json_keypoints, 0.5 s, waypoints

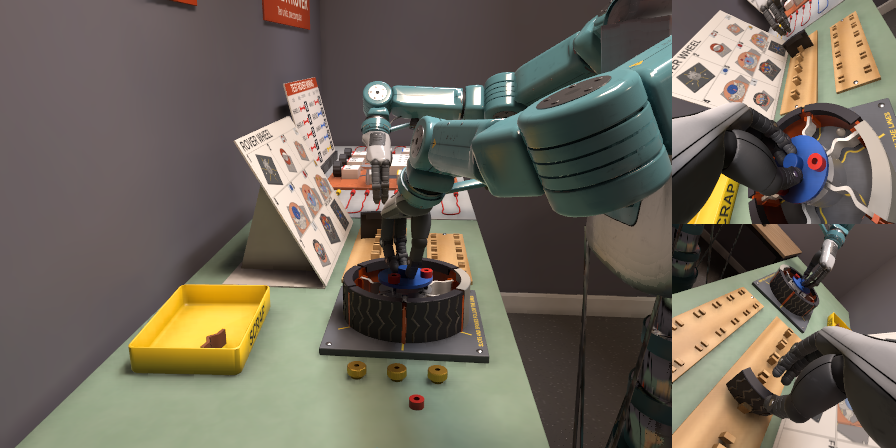R 494 -358 93, 0 0 -100, 1 100 0, 24, tips 15 27 125, 24 66 125, 7 66 125. L 434 54 82, 1 -1 -100, -56 83 -1, 14, tips 16 -32 124, 24 -62 125, 7 -60 125. Base. Camera 421 888 387, 13 -95 -27, -99 -13 -2
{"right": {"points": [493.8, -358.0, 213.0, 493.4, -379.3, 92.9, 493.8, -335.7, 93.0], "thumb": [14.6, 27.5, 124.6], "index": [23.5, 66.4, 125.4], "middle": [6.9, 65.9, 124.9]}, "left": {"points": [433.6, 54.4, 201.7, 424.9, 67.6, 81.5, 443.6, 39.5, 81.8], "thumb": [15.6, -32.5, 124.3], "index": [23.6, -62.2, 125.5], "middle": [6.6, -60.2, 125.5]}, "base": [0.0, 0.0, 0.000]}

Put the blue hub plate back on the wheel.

{"right": {"points": [493.7, -358.0, 213.2, 493.3, -379.3, 93.1, 493.7, -335.7, 93.3], "thumb": [14.7, 27.6, 124.6], "index": [23.5, 66.7, 125.4], "middle": [6.9, 65.8, 125.0]}, "left": {"points": [433.7, 54.4, 191.1, 428.8, 62.1, 71.0, 440.1, 45.1, 71.2], "thumb": [16.5, -46.1, 120.3], "index": [22.3, -55.2, 123.5], "middle": [6.3, -53.2, 122.6]}, "base": [0.1, 0.0, 0.000]}
